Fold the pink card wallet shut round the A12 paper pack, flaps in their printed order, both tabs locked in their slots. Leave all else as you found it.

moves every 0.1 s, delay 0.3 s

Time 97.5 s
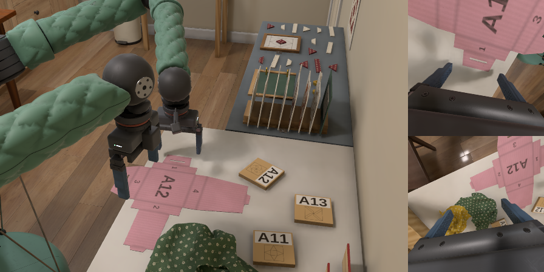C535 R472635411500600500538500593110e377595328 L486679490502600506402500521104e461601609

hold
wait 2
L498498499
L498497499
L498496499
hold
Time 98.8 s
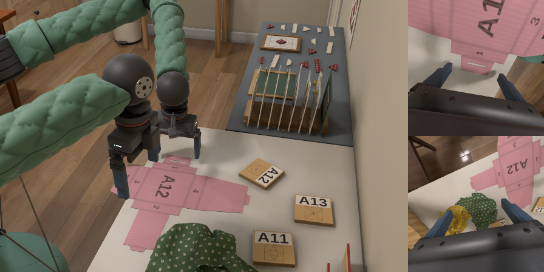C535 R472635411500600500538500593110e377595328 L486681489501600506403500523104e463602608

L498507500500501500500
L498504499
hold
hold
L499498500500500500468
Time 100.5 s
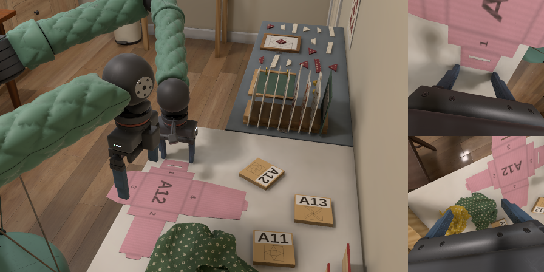C535 R472635411500600500538500593110e377595328 L486686489501600507403500524072e463603607

hold
hold
hold
L499499500
L499500500
L499500500500500499468
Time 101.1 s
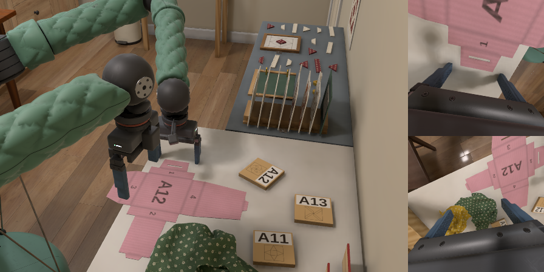C535 R472635411500600500538500593110e377595328 L486686489501600507403500524104e463603607

hold
L499500500500500500500
hold
hold
hold
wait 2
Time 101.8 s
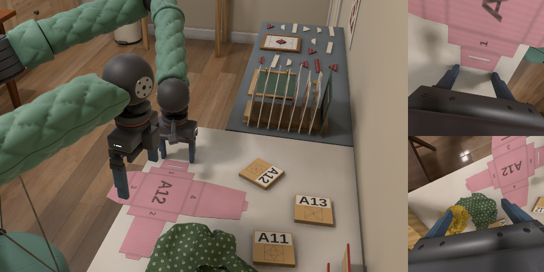C535 R472635411500600500538500593110e377595328 L486686489502600507403500524072e463603607

L499498500
hold
hold
hold
L498498499500500500532
hold
L499499499
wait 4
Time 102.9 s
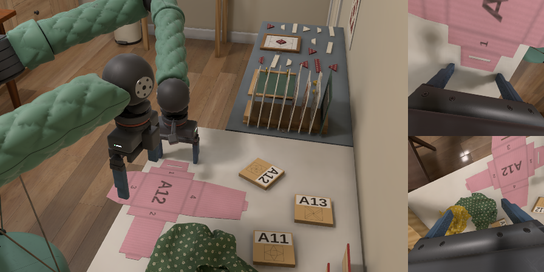C535 R472635411500600500538500593110e377595328 L486686489502600507403500524103e463603607

L499496500
L499491500
L498487499
L498485499
L498488499
L499493500
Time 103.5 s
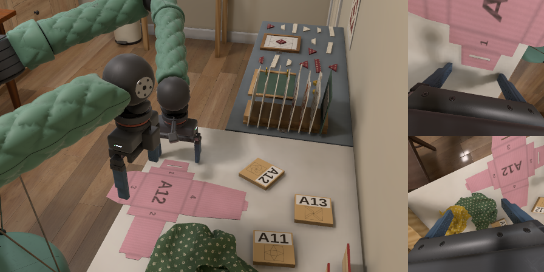C535 R472635411500600500538500593110e377595328 L486684489502600507403500524104e463603607

hold
hold
L498500495
L496501490
L495503486
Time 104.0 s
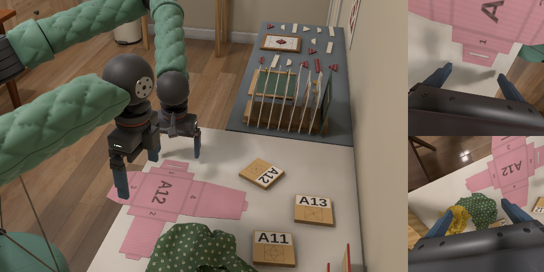C535 R472635411500600500538500593110e377595328 L486680489501600507403500524104e463602608

L495506486e509500482
L496507490
L498507496
L499506500
L499505500
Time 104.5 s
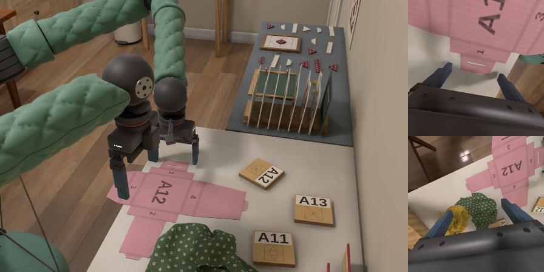C535 R472635411500600500538500593110e377595328 L484683484501600507403500524104e465601603

L499503500
hold
L499500500500500500468
hold
hold
